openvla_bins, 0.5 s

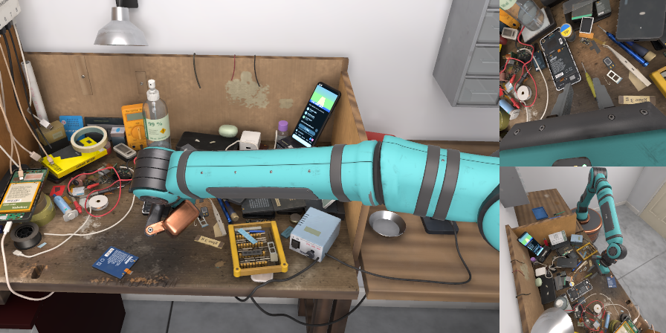R -165 82 1009, -5 30 95, 97 25 -3, 38. Camera 745, 1 -79 -62

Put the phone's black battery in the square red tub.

120 115 133 86 137 189 109
